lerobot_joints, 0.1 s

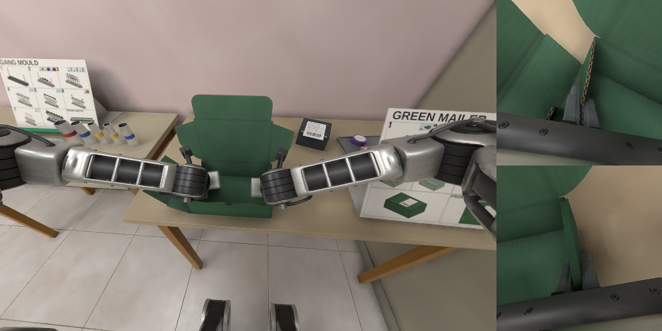R joints 82 22 -110 115 -142 81 -76, 436 -49 28, 58 -2 -81, 0 -100 3, 9. L joints 79 41 -109 120 -148 81 -73, 450 166 23, 59 16 -79, 24 -97 -1, 2. Torso joints 379. Base. Head 3 46. Camera 117 3 454, 70 4 -71, 5 -100 0
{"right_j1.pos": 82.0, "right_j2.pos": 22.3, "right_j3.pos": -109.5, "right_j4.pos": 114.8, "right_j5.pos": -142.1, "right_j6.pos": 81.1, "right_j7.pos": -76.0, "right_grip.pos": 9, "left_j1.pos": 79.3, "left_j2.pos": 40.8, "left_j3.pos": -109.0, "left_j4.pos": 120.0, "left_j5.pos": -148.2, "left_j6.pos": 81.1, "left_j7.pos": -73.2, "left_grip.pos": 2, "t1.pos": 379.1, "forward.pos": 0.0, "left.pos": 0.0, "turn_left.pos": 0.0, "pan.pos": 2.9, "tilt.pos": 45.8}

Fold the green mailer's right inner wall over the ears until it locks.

{"right_j1.pos": 81.2, "right_j2.pos": 18.6, "right_j3.pos": -112.3, "right_j4.pos": 112.2, "right_j5.pos": -144.3, "right_j6.pos": 85.4, "right_j7.pos": -75.3, "right_grip.pos": 0, "left_j1.pos": 78.0, "left_j2.pos": 41.1, "left_j3.pos": -109.9, "left_j4.pos": 118.5, "left_j5.pos": -149.6, "left_j6.pos": 78.8, "left_j7.pos": -72.9, "left_grip.pos": 0, "t1.pos": 376.9, "forward.pos": -0.1, "left.pos": 0.1, "turn_left.pos": 0.0, "pan.pos": 3.0, "tilt.pos": 45.7}
